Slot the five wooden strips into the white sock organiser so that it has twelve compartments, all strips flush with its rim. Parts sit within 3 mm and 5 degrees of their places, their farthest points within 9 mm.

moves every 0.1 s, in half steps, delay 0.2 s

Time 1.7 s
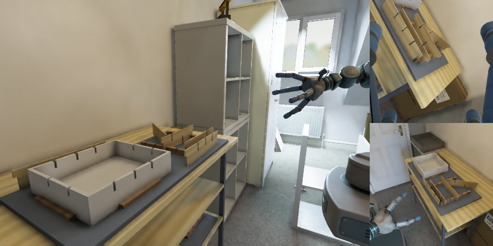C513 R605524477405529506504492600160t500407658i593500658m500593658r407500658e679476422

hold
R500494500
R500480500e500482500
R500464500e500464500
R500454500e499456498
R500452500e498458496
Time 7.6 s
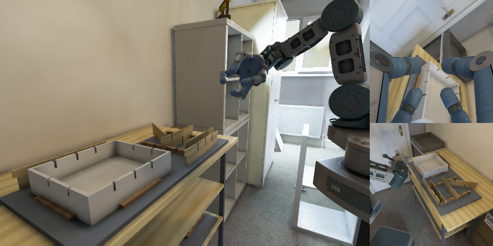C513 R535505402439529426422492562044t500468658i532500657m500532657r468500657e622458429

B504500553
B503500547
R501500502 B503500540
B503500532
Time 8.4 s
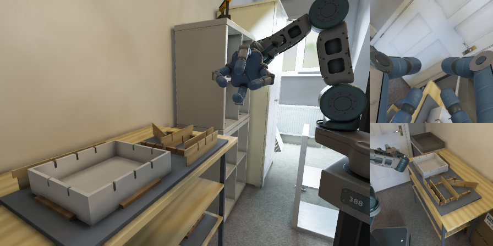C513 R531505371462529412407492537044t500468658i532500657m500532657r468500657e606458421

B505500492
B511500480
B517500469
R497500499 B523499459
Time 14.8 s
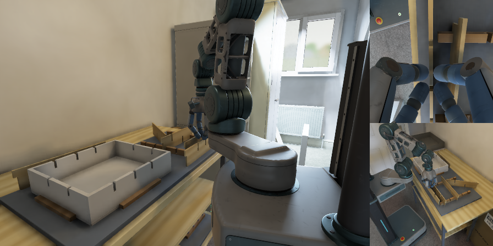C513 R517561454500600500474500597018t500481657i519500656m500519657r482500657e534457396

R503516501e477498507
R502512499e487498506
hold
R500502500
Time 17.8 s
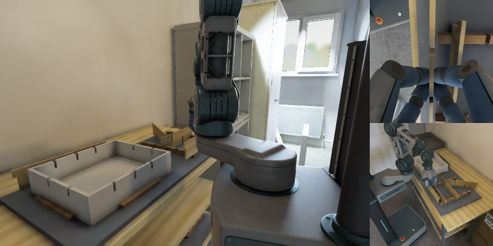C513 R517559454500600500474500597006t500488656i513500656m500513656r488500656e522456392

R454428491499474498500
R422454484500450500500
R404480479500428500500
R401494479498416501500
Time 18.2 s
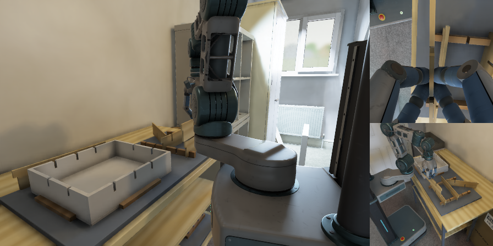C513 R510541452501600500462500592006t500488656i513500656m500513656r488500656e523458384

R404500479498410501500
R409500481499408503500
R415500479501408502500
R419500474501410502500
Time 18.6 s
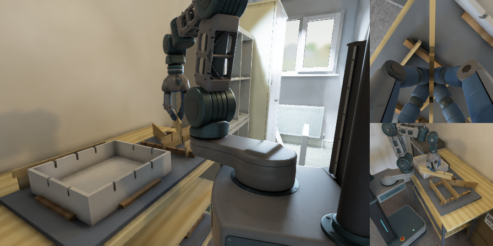C513 R492539448501600500419501559006t500488656i513500656m500513656r488500656e522457385

R423500473498410501500
R425498469498408501500
R427500464501408502500
R430500460501408502500
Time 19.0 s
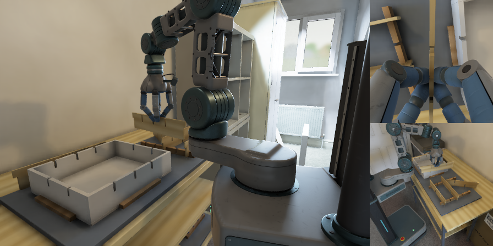C513 R472539442501600500401501485006t500488656i513500656m500513656r488500656e519456391

R434498454499408503500
R436500449498410501500
R436500440499410503500
R437500433497410504500
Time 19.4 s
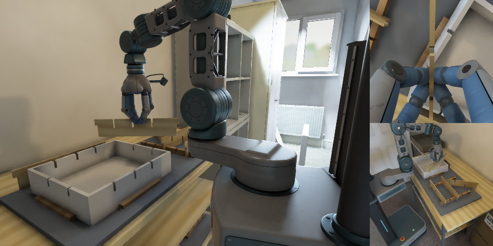C513 R456539433500600500434500425006t500488656i513500656m500513656r488500656e515456394

R441498426495412504500
R441500422496416506500
R444508425496434506500
R451516435497454504500
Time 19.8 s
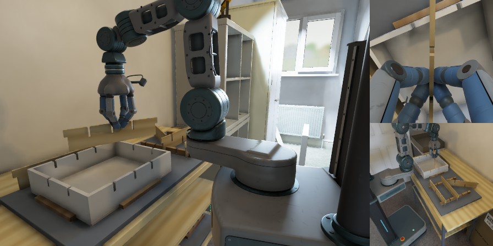C513 R444539420500600498487498401006t500488656i513500656m500513656r488500656e509456394

R469524459499476503500
R485526483t500521487r534500473
R497516495
hold
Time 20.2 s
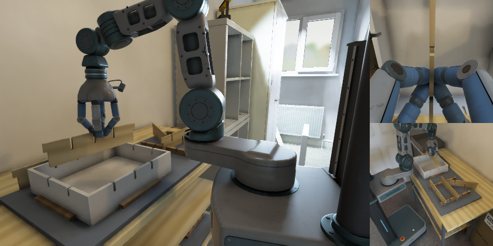C513 R434542406498600496525497403006t500488656i513500656m500513656r488500656e503457393

R500500500
hold
hold
R501504502497498499500
R502512504
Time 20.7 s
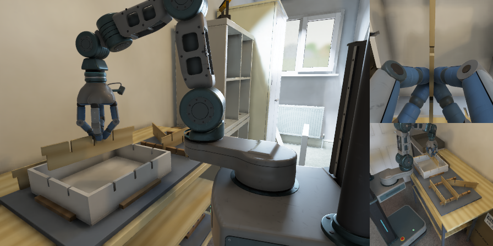C513 R434545405498600496525497403006t500488656i513500656m500513656r488500656e502457393

R500518504498498501500
R500522500
R502522499500500500500
R500522500
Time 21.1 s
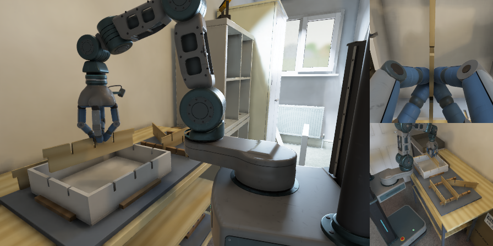C513 R434546406498600495526496403006t500488656i513500656m500513656r488500656e501457394

R501518502
R502514504
R503508505
R503506505
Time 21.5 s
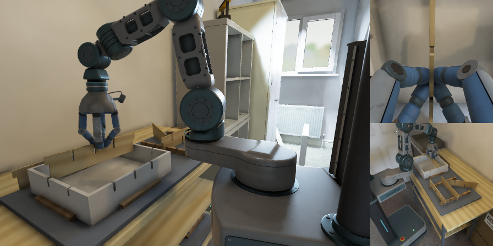C513 R434552406498600495526495404006t500488656i513500656m500513656r488500656e499457394

R503506501502500499500
R502506499504500498500
R500506500505500497500
R500508500
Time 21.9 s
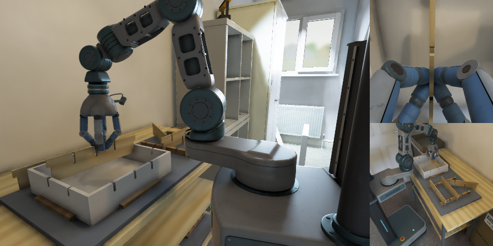C513 R434554406498600495526496404006t500488656i513500656m500513656r488500656e499457395

R499516498504500498500
R499524498503500496500
R499528498
R500528500
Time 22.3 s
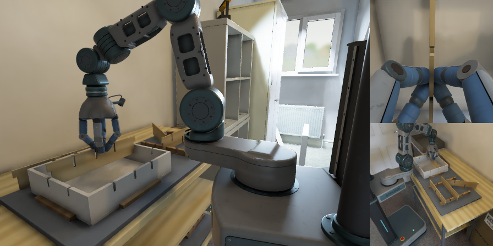C513 R434556406499600498526498404006t500488656i513500656m500513656r488500656e497458394

R500526500
R500524500
R500518500
R500512500
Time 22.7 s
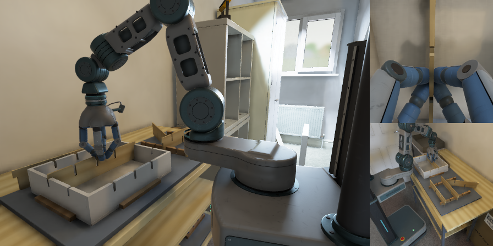C513 R434562405501600499526499404006t500488656i513500656m500513656r488500656e493459394

hold
hold
R500508500500500500500
hold
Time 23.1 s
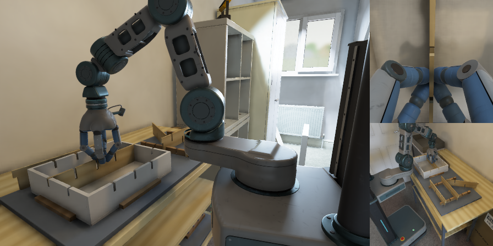C513 R434564405500600499526499404005t500488656i513500656m500513656r488500656e492459394

Rt500516491i474500482m500474483r527500481
R500506500t500505497i491500495m500491495r510500495
Rt500499500i501500500m500501500r499500500
R500504500t500497500i503500500m500503500r497500500
R500502500t500495500i505500500m500505500r495500500
R500490500t500487500i512500500m500512500r487500500
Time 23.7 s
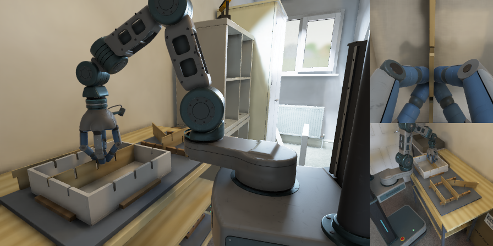C513 R434564405500600499526499403009t500486656i515500656m500515657r486500657e492459394

R501472502t500486501i514500501m500514501r486500501
R502450508500506500500t500492501i508500501m500509501r491500501
R507436523500514500500m500503501r497500501
R516450557500530500500
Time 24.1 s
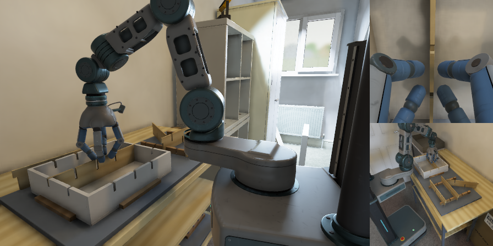C513 R434560406500600499526499403035t500473657i527500657m500527657r473500657e494459394

R524474588502546499500m500499500
R529492603502556499500
R530498605502562499500
R530500605500568500500
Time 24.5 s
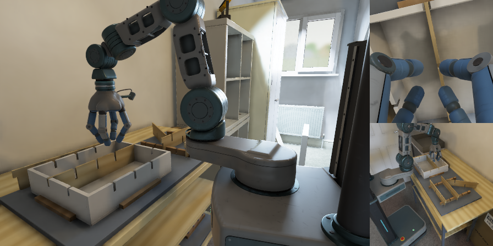C513 R437551417500600500505500400036t500472657i528500657m500528658r472500658e500457397

R530502605500572500500
R530500605502574499500
R530500605502576499500
R530500605500578500500
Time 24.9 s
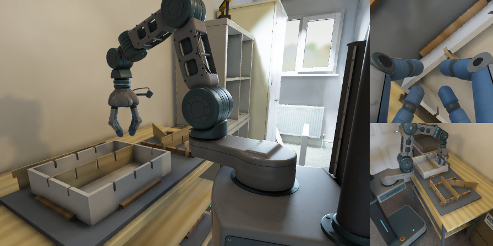C513 R444551443500600499449500414036t500472657i528500657m500528658r472500658e500459405

R530500605500578500500
R530500605502576499500
R528500604503574501500
R529500603503572501500
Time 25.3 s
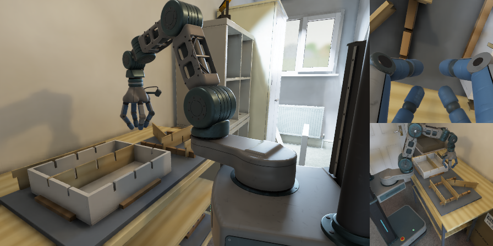C513 R451551466500600499410500456036t500472657i528500657m500528658r472500658e498462416

R530500605502568499500
R530502605500564500500
R529504603500558500500
R528510595503546501500
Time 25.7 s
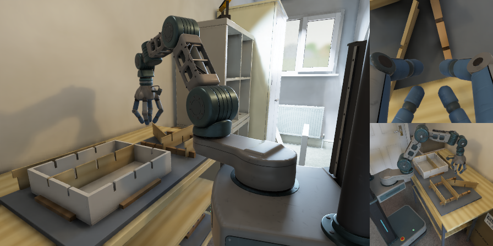C513 R457551489500600500400500508036t500472657i528500657m500528658r472500658e497468429

R524518582503532501500
R513528551503516501500
R503532521
R499518503
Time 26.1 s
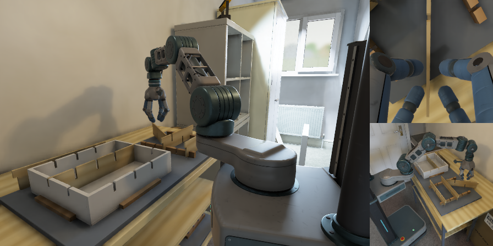C513 R463553507500600499407500537036t500472657i528500657m500528658r472500658e497479444

R499504498500500500500
R500500500
hold
R498502501t500504501i496500501m500495500r506500500
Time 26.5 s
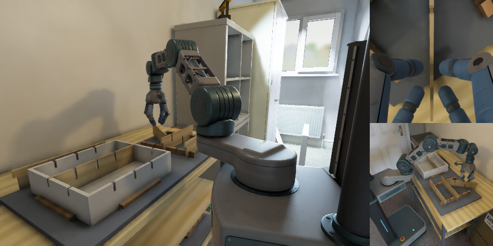C513 R463557509500600500408500540036t500472657i528500657m500528658r472500658e497482447

R498512501
R500524500t500505500i495500500m500495500r506500500
R500532500t500506500i494500500m500495500r506500500
R500532500502500499500t500506500i494500500m500495500r506500500
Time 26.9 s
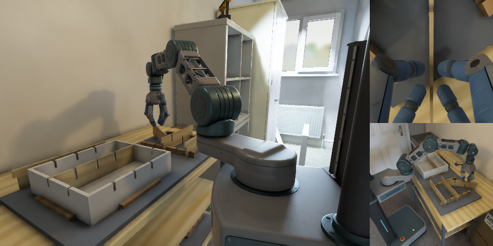C513 R463559510500600500408500539029t500476658i525500658m500524658r477500658e497482447

R500524500t500506500i495500500m500495500r506500500
R499516498t500506500i494500500m500495500r506500500
Rt500506500i494500500m500495500r506500500
Rt500506500i494500500m500494500r503500500
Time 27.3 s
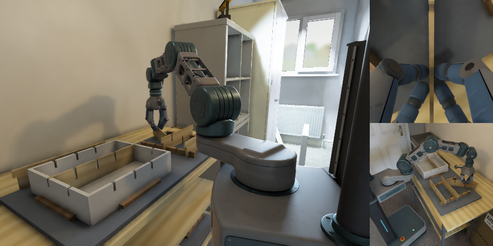C513 R463565510500600500408500539016t500483658i518500658m500518658r484500658e496483447

Rt500505496i491500495m500491495r509500495
Rt500515490i477500485m500477485r524500484
Rt500523484i466500474m500466474r535500473
Rt500524484i464500473m500465473r536500472
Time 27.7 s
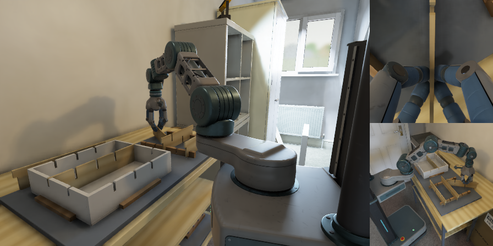C513 R463566509500600500408500539009t500487658i515500658m500515658r487500658e496483447

hold
Ri466500474m500466474
Rt500522485
hold
R500496500
R500482500
R500464500
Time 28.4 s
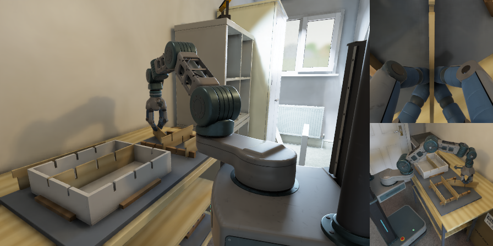C513 R463566510500600501408500539006t500488656i513500657m500513656r488500657e496483447

R500446500
R500434500
R498416496
R497408484500498500500
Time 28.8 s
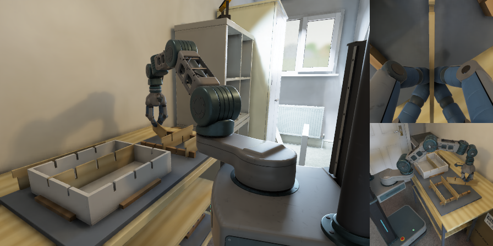C513 R463559510500600501408500539006t500488656i513500657m500513656r488500657e496482446

R488426452498494501500
R476454423498492501500
R470478406499488498500
R470492399499484498500
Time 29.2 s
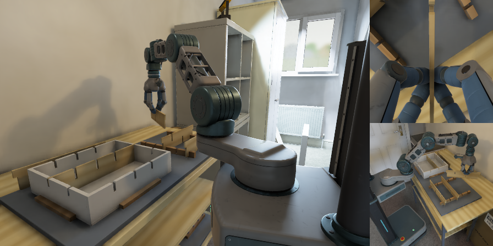C513 R462541505500600501407500537006t500488656i513500657m500513656r488500657e498476442

R471498398498482501500
R471500398498482501500
R471500398499480498500
R470500399499480498500
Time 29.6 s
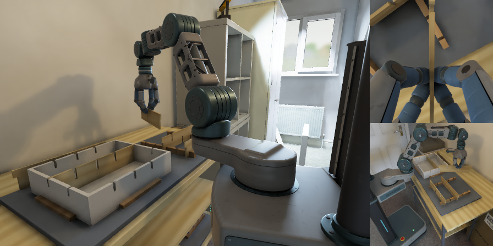C513 R456539486500600501404500529006t500488656i513500657m500513656r488500657e498466425

R470498399497480499500
R470498399498478501500
R470498399500478500500
R471498398499478498500
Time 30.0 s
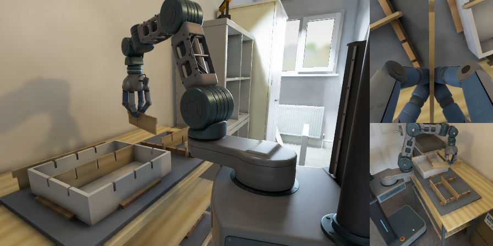C513 R450539464500600501401500514006t500488656i513500657m500513656r488500657e498460410

R471500398497478499500
R471500401498480501500t500521486i465500473
R471500401501482502500
R471498398502482504500
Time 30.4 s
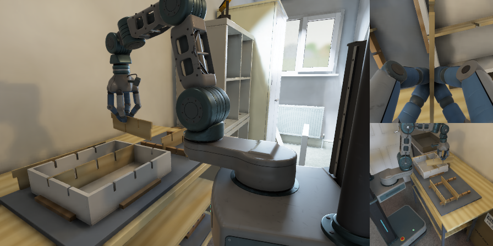C513 R443539442500600501400500498006t500488656i513500657m500513656r488500657e500458398

R471498398503482505500
R472500400503484505500
R472508409502488504500
R476516423501492502500
